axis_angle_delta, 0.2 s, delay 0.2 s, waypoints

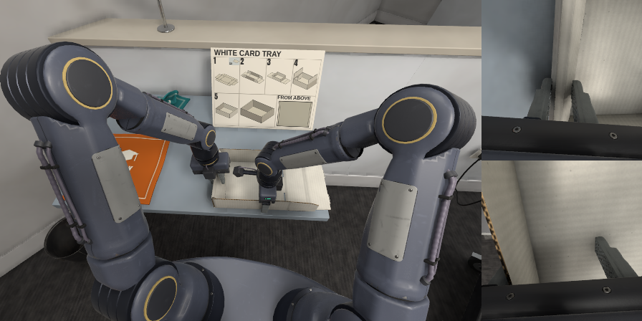R 393 -1 14, 2 1 -100, 99 14 2, 80. L 411 159 48, 2 -14 -99, 14 -98 14, 23. Base. Camera 44 14 694, 58 11 -81, 18 -98 0

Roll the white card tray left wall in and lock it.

right position: -0.1 -0.2 -0.4; rotation: -0.31 0.74 -0.59 0.8; gripper: 8.0
left position: 0.0 -0.2 -0.4; rotation: 0.99 0.11 0.00 6.0; gripper: 2.6
base: 0.0 0.0 0.0
